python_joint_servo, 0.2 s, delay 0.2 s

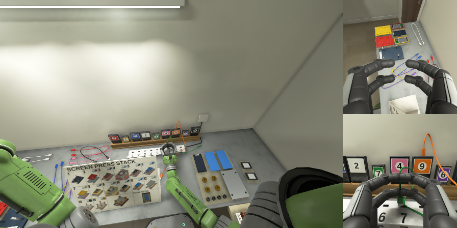R joints -34 -13 8 76 46 47 23, 548 -51 92, 100 1 8, 0 -100 3, 0, tips 19 -5 131, 18 5 132, -18 8 132, -18 -7 132. L joints 45 -17 71 85 114 129 -117, 357 592 328, 16 62 -77, 97 -26 0, 20, tips 18 18 131, 18 -18 130, -18 -18 130, -18 18 130. Torso joints 804. Base. Camera 113 -11 805, 71 -11 -69, -15 -99 0
right.servo_j([-0.585, -0.232, 0.146, 1.328, 0.795, 0.814, 0.400])
right.gripper.move(0.000)
right.move_thumb(0.019, -0.005, 0.131)
right.move_index(0.018, 0.005, 0.132)
right.move_middle(-0.018, 0.008, 0.132)
right.move_ring(-0.018, -0.007, 0.132)
left.servo_j([0.791, -0.292, 1.245, 1.490, 1.990, 2.259, -2.050])
left.gripper.move(0.020)
left.move_thumb(0.018, 0.018, 0.131)
left.move_index(0.018, -0.018, 0.130)
left.move_middle(-0.018, -0.018, 0.130)
left.move_ring(-0.018, 0.018, 0.130)
torso.move(0.804)
base.move(0.000, 0.000, 0.000)

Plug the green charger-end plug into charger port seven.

right.servo_j([-0.584, -0.231, 0.144, 1.323, 0.796, 0.849, 0.379])
right.move_thumb(0.019, 0.019, 0.108)
right.move_index(0.018, -0.029, 0.095)
right.move_middle(-0.018, -0.027, 0.096)
right.move_ring(-0.018, 0.028, 0.096)
left.move_index(0.018, -0.018, 0.131)
left.move_middle(-0.018, -0.018, 0.131)
left.move_ring(-0.018, 0.018, 0.131)
